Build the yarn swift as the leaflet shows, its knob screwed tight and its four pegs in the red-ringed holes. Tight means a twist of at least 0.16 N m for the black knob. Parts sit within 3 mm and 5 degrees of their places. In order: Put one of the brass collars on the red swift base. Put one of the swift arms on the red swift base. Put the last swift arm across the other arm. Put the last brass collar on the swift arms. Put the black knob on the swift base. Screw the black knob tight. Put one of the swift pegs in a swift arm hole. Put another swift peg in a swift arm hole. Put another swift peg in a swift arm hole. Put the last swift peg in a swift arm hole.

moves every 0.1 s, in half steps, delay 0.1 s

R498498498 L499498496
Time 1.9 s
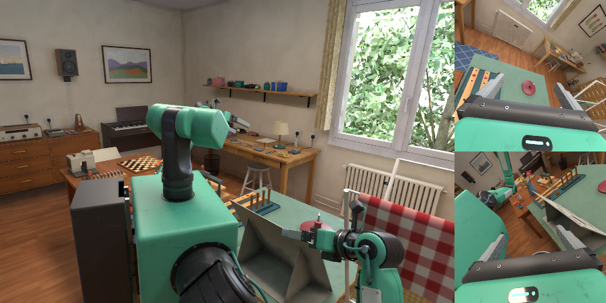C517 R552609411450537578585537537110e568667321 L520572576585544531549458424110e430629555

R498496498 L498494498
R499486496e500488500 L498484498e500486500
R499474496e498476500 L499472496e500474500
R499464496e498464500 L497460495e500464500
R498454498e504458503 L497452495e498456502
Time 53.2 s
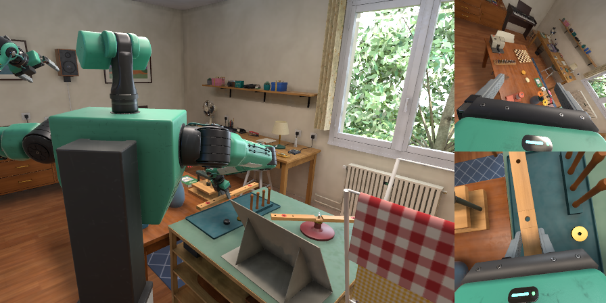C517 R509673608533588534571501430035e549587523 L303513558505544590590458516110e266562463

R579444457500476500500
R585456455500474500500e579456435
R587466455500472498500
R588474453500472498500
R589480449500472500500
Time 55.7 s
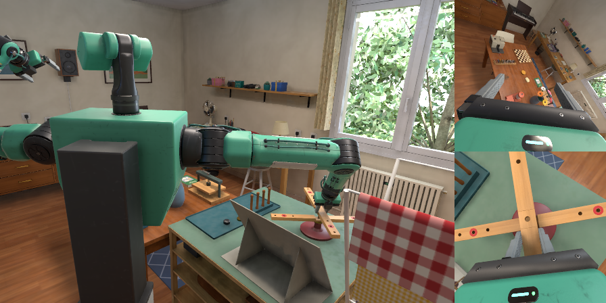C517 R622666547502588548600500495035e590564452 L304513558505544590590459516110e266561462

R501500496500498500500
R498498498
hold
hold
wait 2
R496496499
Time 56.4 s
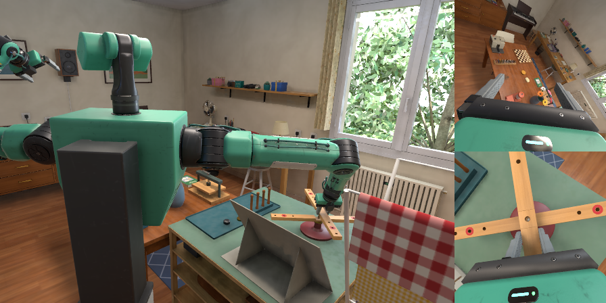C517 R622667547502588547600500496035e590564452 L304513558504544590590459516110e266561462

R494496499
hold
hold
R498496500
R500498500
R500502500
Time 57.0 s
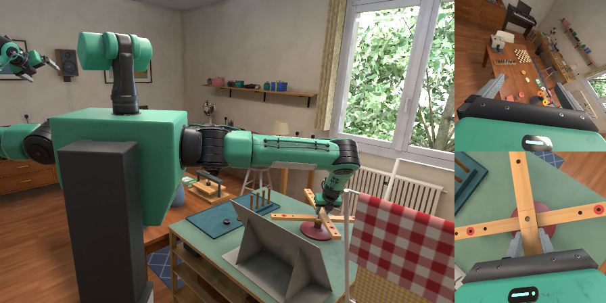C517 R622667547502588547600500496035e590565452 L304513558504544590590459516110e266561462

R498504500
R498506500e500498512
R498510498
R498518498
R498526498
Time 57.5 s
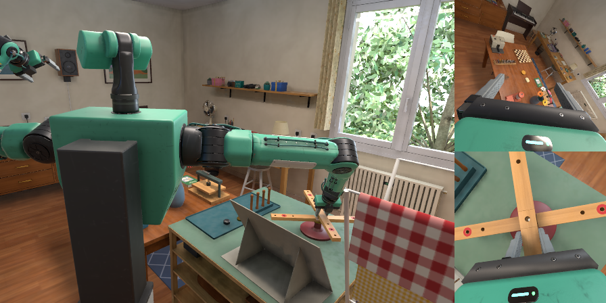C517 R622671547502588547600500496035e590565455 L304513558505544590590458516110e266562463

R500516498
hold
hold
hold
hold
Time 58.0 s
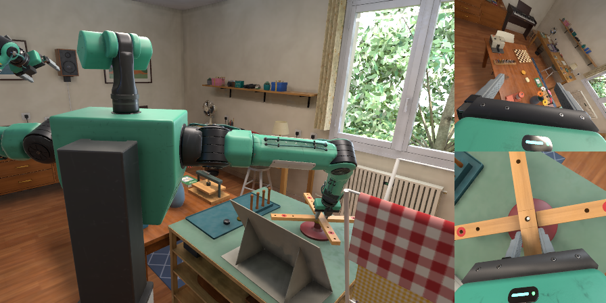C517 R622673547502588547600500496035e589566457 L304513558504544590590459516110e266562463

hold
R500498500
R500502500502502500500
R498506498
R499510496
R498518498
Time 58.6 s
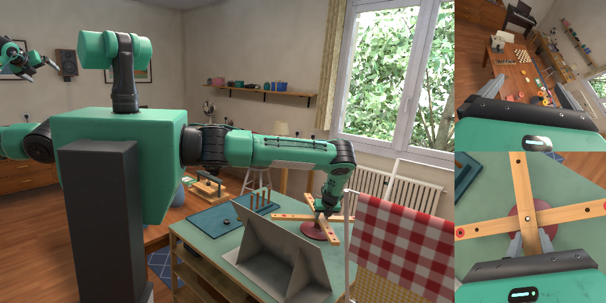C517 R622674548502588548600501495035e589567457 L304513558505544590590459516110e266562463

R498526498
R498534498
R498534498
hold
R498512498496498499490
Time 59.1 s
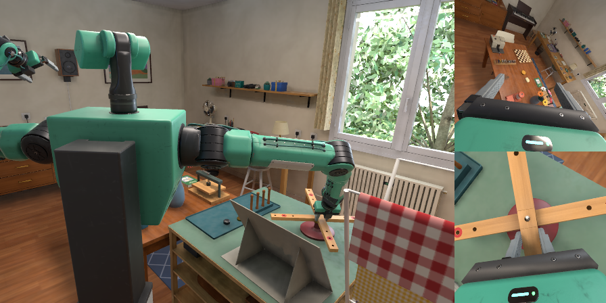C517 R622677548503587549600500494035e589569459 L303514558505544590590458516110e266561463

R499510496496498499490
R499510496496498501490
hold
hold
R496504497
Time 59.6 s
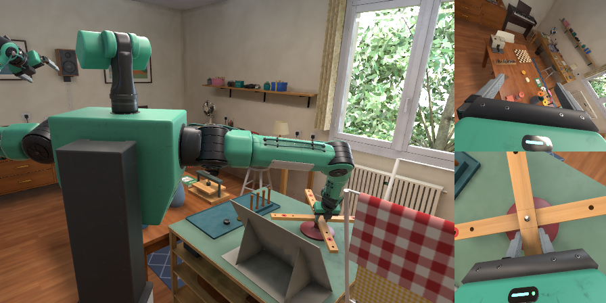C517 R622677548503587549600500495035e589569459 L303513558505544590590458516110e266561463

R496500497
R498494498
R498492498
R498490498
hold
